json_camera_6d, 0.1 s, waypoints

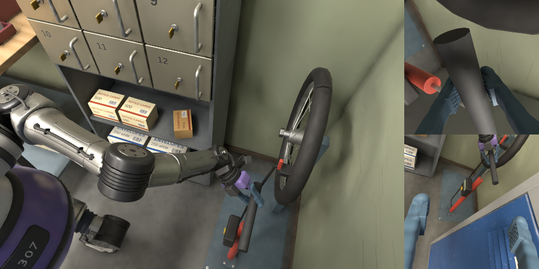R -207 362 478, 55 -23 81, 83 24 -50, 100. L 171 218 837, 64 71 30, 63 -26 -73, 22. Camera 1492, 0 -57 -82
{"right": {"position": [-0.207, 0.362, 0.478], "rotation": [0.077, -0.945, -0.317, 0.834, 0.235, -0.499], "gripper": 0.100}, "left": {"position": [0.171, 0.218, 0.837], "rotation": [0.441, -0.659, 0.610, 0.628, -0.259, -0.734], "gripper": 0.022}}

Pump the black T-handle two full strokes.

{"right": {"position": [-0.207, 0.362, 0.479], "rotation": [0.076, -0.946, -0.316, 0.833, 0.235, -0.500], "gripper": 0.100}, "left": {"position": [0.168, 0.174, 0.775], "rotation": [0.443, -0.660, 0.606, 0.639, -0.242, -0.730], "gripper": 0.000}}
